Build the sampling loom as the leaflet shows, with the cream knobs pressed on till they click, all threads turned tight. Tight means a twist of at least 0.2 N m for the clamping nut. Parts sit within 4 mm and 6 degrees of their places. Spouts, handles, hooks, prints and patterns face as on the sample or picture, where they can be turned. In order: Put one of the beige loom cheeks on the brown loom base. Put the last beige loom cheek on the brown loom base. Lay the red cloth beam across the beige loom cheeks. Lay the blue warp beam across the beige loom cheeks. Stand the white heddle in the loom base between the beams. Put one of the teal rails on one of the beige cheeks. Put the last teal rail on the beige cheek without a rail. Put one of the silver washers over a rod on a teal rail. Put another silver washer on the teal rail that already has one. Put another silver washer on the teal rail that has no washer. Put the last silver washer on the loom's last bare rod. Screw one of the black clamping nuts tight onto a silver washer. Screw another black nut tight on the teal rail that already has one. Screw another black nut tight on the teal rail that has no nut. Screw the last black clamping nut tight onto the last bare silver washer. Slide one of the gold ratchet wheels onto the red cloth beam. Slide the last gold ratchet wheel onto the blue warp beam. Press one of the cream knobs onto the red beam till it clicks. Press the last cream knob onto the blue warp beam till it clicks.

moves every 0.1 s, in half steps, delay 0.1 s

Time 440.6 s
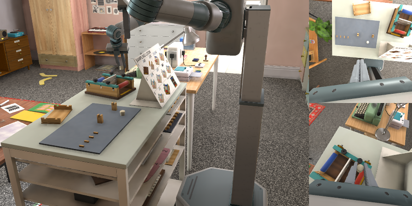C523 R445639731508591541599497487024e503558756 L467571607500600500506500600000e493527528

R532516534452524497500 L446574628502462502500
R532516534452524497500 L446572628502462502500
R532516534452524497500 L446574628500462502500
R532516536454524497500 L446574626500462502500
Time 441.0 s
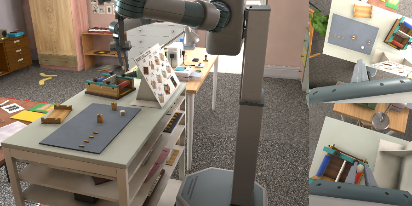C523 R450642736513598516597491477024e510562771 L459583626500600500486500599000e481526542

R533516538454524499500 L446574628502460502500e432520621
R533516538454524499500 L446572628502460502500e438522622
R530516536452524499500 L446574626502460502500e444524624
R528516532452524499500 L444572626500462502500
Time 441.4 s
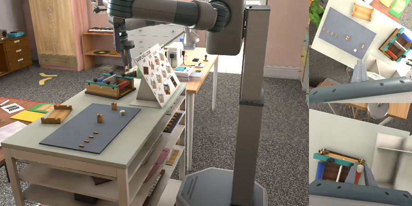C523 R454644742514599490593483468024e520567784 L450594645501600500466501594000e470528560

R526518528452524497500 L444574626500462502500
R522520523452524497500 L444574626502462502500
R519520519452524497500 L444576624502462502500
R517520515454524499500 L446582618502460502500
